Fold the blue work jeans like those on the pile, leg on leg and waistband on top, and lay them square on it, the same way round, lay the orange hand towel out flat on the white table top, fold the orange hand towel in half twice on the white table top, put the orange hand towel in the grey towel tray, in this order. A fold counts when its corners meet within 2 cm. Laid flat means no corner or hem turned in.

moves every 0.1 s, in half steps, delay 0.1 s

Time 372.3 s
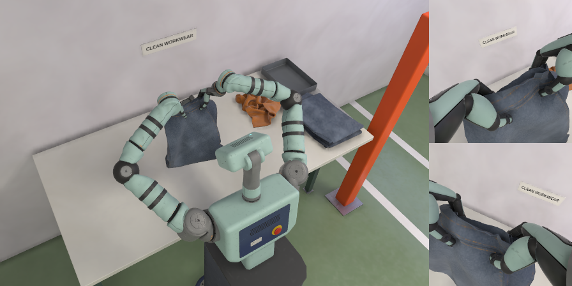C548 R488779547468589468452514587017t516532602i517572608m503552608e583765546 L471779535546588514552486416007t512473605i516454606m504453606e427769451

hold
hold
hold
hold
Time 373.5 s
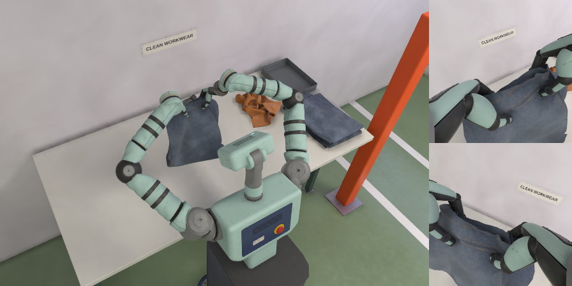C548 R492779548468589468453514587018t516532602i517572608m503552608e586765548 L474780537547587514552486416007t512473605i516454606m504453606e431769452

B494462500
B493457500
B492452500
B491446500
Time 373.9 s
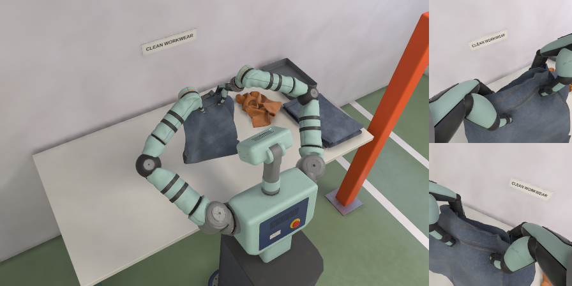C548 R509779556468589468453514587017t516532602i517572608m503552608e602765554 L492779544546587514552486416007t512473605i516454606m504453606e446769459

B490442499
B489439499
B489435500
B489433500
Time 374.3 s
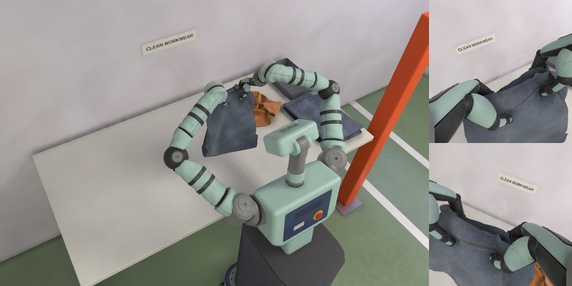C548 R534779566468589468453514587017t516532602i517572608m503552608e626765564 L517779555547587514552486416007t512473605i516454606m504453606e470769469

B489432500
L500494497 B489431500
B489432500
B489433500
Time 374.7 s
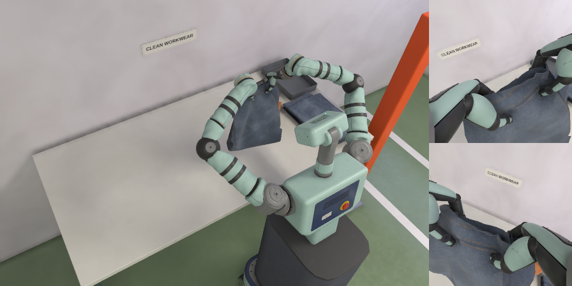C548 R563779578468589468453514587017t516532602i517572608m503552608e654765576 L546779567546587514552486416007t512473605i516454606m504453606e498769481

B489435500
B489437499
B490441499
B491445500
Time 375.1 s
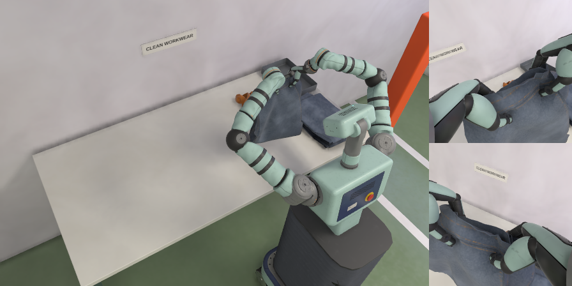C548 R591779589468589468453514587017t516532602i517572608m503552608e682765587 L573779578546587514552486416007t512473605i516454606m504453606e526769492

B492450500
B493456500
B493462500
B494468500
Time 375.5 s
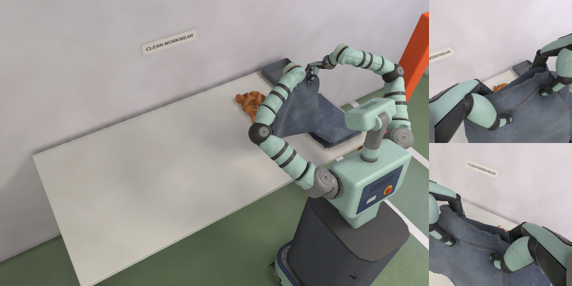C548 R611779598468589468453514587017t516532602i517572608m503552608e703765596 L594779587546588514552486416007t512473605i516454606m504453606e547769501

B496475500
B497481500
B498489500
B500496500
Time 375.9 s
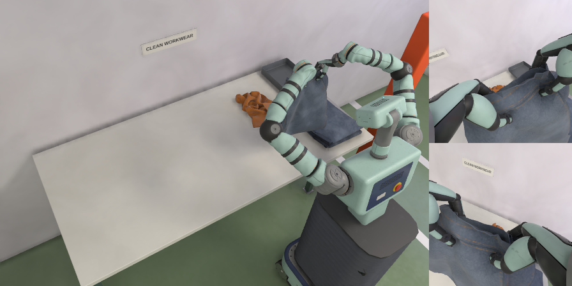C548 R621779602468589468453514587017t516532602i517572608m503552608e714765600 L603779590546588514552486416007t512473605i516454606m504453606e558769505

hold
B500499500
B499498500
B499497500
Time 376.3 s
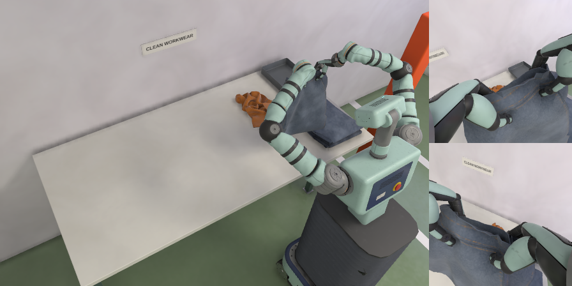C548 R620779602468589468453514587017t516532602i517572608m503552608e715765601 L603779590547587514552486416007t512473605i516454606m504453606e560769506

B499496500
B499495500
B499494500
B499494500
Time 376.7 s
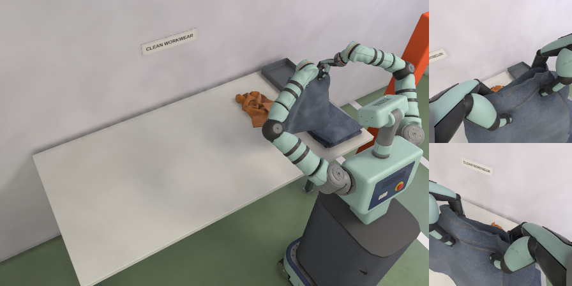C548 R623779603468589468453514587017t516532602i517572608m503552608e717765602 L606779591546587514552486416007t512473605i516454606m504453606e561769507

B499493500
B499492500
B499492500
B499492500
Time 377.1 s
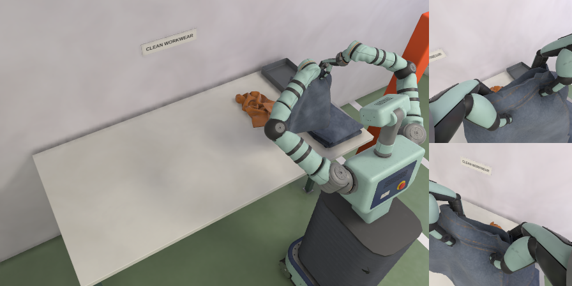C548 R626779604468589468453514587017t516532602i517572608m503552608e720765603 L608779593547587514552486416007t512473605i516454606m504453606e564769508

B498491500
B498490500
B499490500
B499490500
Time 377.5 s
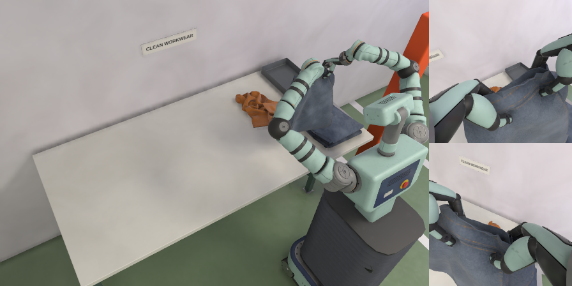C548 R630779605468589468453514587017t516532602i517572608m503552608e724765604 L612779594546587514552486416007t512473605i516454606m504453606e568769509

B498490500
B498489500
B498489500
B498490500
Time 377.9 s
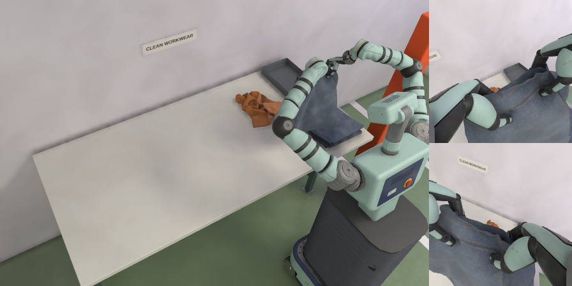C548 R634779607468589468453514587017t516532602i517572608m503552608e728765606 L617779596547587514552486416007t512473605i516454606m504453606e572769511

B498490500
B499490500
B499491500
B498491500
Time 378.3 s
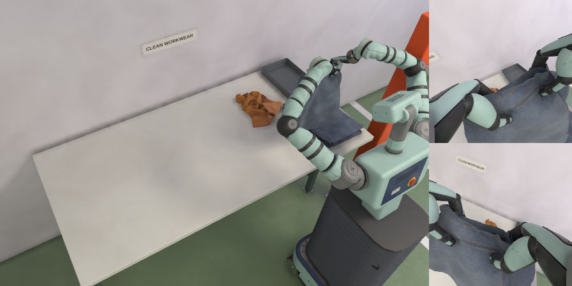C548 R638779609468589468453514587017t516532602i517572608m503552608e733765608 L621779598546587514552486416007t512473605i516454606m504453606e577769513

B498491500
B499492500
B499493500
B499493500
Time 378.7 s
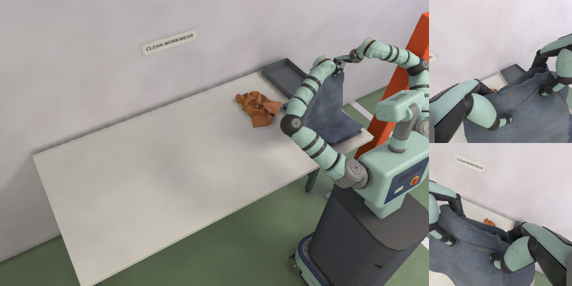C548 R642779610468589468453514587017t516532602i517572608m503552608e736765609 L625779599546587514552486416007t512473605i516454606m504453606e580769515

B499494500
B499495500
B499496500
B499496500
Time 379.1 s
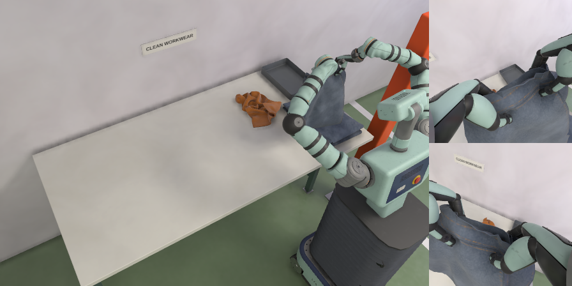C548 R644779612468589468453514587017t516532602i517572608m503552608e739765611 L627779600546587514552486416007t512473605i516454606m504453606e583769516

hold
B500498500
hold
hold
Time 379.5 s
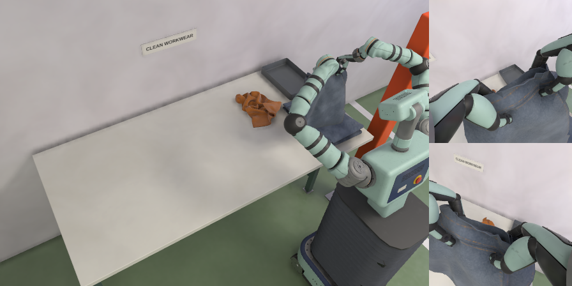C548 R645779612468589468453514587017t516532602i517572608m503552608e740765611 L628779601546587514552486416007t512473605i516454606m504453606e584769516

hold
hold
hold
hold
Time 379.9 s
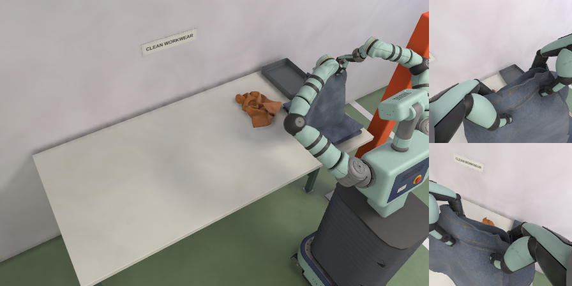C548 R645779612468589468453514587017t516532602i517572608m503552608e740765611 L628779601546587514552486416007t512473605i516454606m504453606e584769516

hold
hold
hold
hold
hold
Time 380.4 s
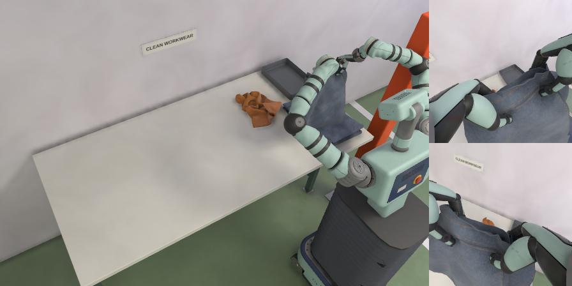C548 R645779612468589468453514587017t516532602i517572608m503552608e740765611 L628779601546587514552486416007t512473605i516454606m504453606e584769516

hold
hold
hold
hold
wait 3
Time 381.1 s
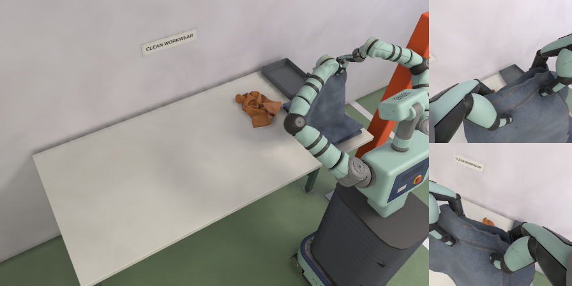C548 R645779612468589468453514587017t516532602i517572608m503552608e740765611 L628779601546587514552486416007t512473605i516454606m504453606e584769516

hold
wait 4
R501496499 L500496500 B499500500
R500496503 L499496501 B497501500
R497494506 L498494504 B495501499
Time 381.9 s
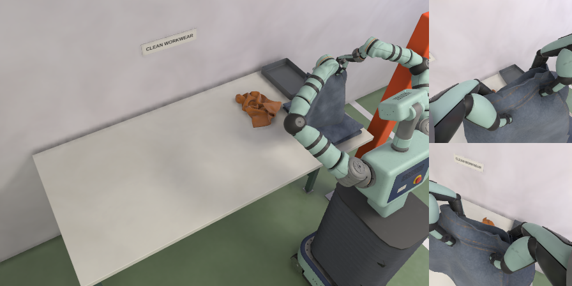C548 R645779612468589468453514587017t516532602i517572608m503552608e740765611 L628779601546587514552486416007t512473605i516454606m504453606e584769516

R495494507 L494492505 B494501499
R495494510 L494494508 B492501499
R494496514 L492494512 B490502498
R492496518 L492494515 B489502498
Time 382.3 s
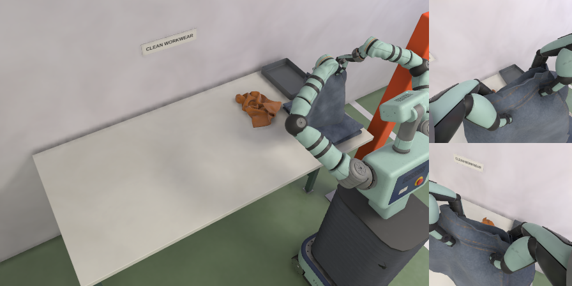C548 R645779612468589468453514587017t516532602i517572608m503552608e740766608 L628779601547587514552486415007t512473605i516454606m504453606e586770515

R489494518500498500500 L489494518500498500500 B487502498
R489494521 L488496519 B486502498
R489494521 L489494521 B486503498
R489496524 L488494522 B485503498
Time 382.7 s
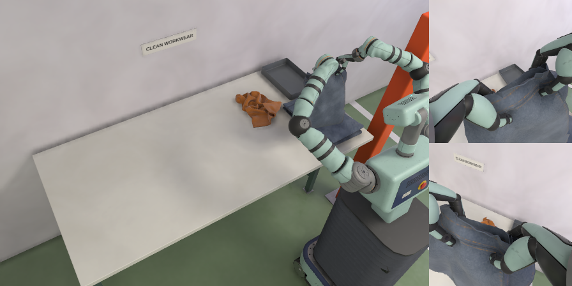C548 R645779612468589467453515587017t516532602i517572608m503552608e739767604 L628779601547587513551485416007t512473605i516454606m504453606e590770514

R487496525501500501500 L485496522503498500500 B485503498
R486496523 L488496522 B485503498
R487496525 L488494522500498500500 B485502498
R488494522 L489494521 B485502498
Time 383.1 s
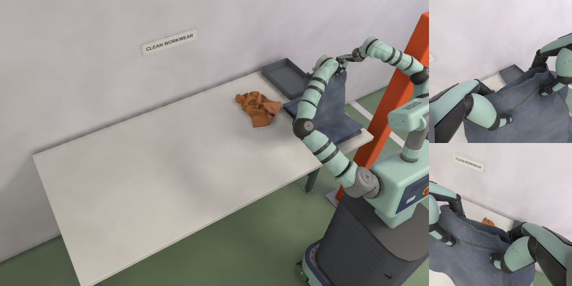C548 R645779612468589467453515587017t516532602i517572608m503552608e738769597 L628780601547587514551486415007t512473605i516454606m504453606e594772512

R492494521501498501500 L489494521 B486503498
R492496518 L489494518 B487503498
R489496518 L488494516501498501500 B488502498
R491496517 L491496514 B489502498
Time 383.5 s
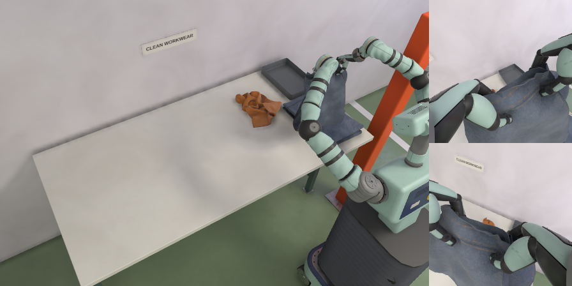C548 R645779612467589467452514587017t516532602i517572608m503552608e737770591 L628779601547587513551485415007t512473605i516454606m504453606e599772511

R494496514 L494494511 B491502498
R495496510 L495494510 B493501499
R498496507 L495494507 B494501499
R500496506 L497496503 B496501499
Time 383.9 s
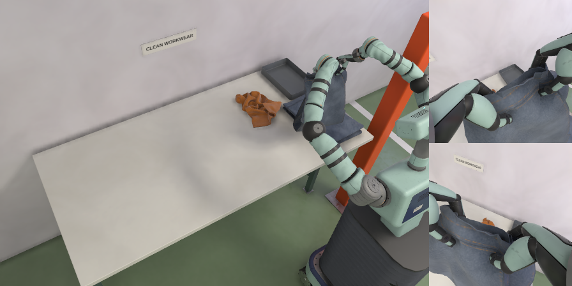C548 R645779612467589468453514587017t516532602i517572608m503552608e735771586 L628779601546588513551486415007t512473605i516454606m504453606e603772510

hold
L500494497
hold
hold
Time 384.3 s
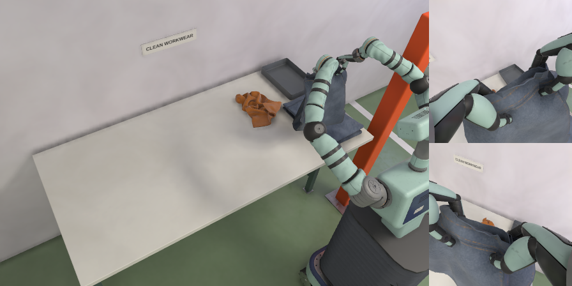C548 R645779612467589468453514587017t516532602i517572608m503552608e735771585 L628779601546588514551486415007t512473605i516454606m504453606e604773510

L503494494
hold
hold
hold
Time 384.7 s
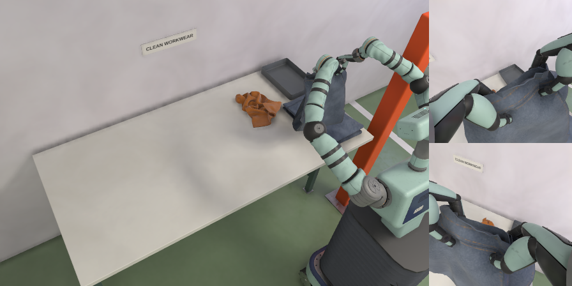C548 R645779612467589468453514587017t516532602i517572608m503552608e735771585 L628779601546588514551486415007t512473605i516454606m504453606e604773510

hold
hold
hold
hold
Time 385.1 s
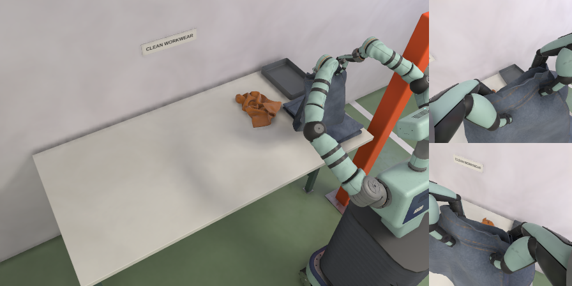C548 R645779612467589468453514587017t516532602i517572608m503552608e735771585 L628780601546588514551486415007t512473605i516454606m504453606e604773510

hold
hold
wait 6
Re491512502
Re481528509
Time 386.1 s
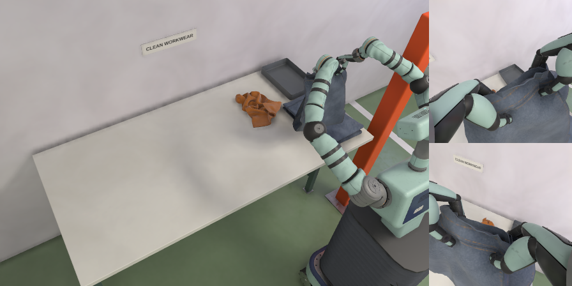C548 R645779612467589468453514587017t516532602i517572608m503552608e735771585 L628779601546588514551486415007t512473605i516454606m504453606e604773510

R502496496e473540511
Re467550511
Re463546510
Re460540501
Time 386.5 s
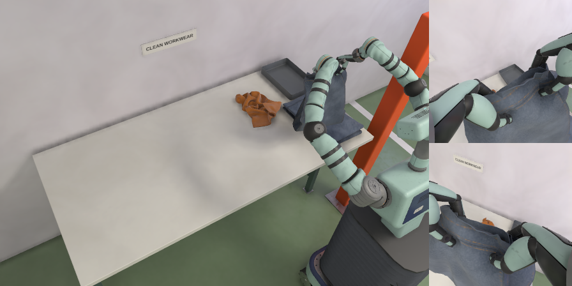C548 R645779612467589468453514587017t516532602i517572608m503552608e731779588 L628780601546588514551486415007t512473605i516454606m504453606e604773510

Re458542498
Re456536494
Re452536489
Re462526488
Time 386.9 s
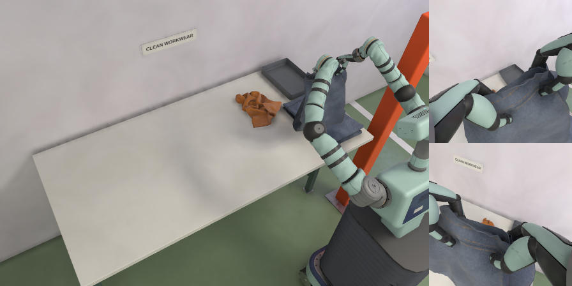C548 R645779612467589468453514587017t516532602i517572608m503552608e723788588 L628780601546588514551486415007t512473605i516454606m504453606e604773510

L502496496
hold
hold
hold
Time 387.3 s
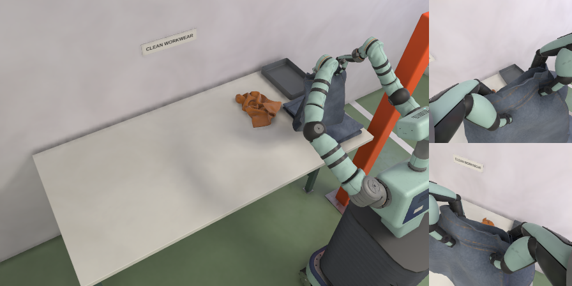C548 R645779612467589468453514587017t516532602i517572608m503552608e718791587 L628780601546588514551486415007t512473605i516454606m504453606e604773510

R504494496
hold
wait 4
R509496498 L509496498
R516498499500498500500 L514496498500498500500
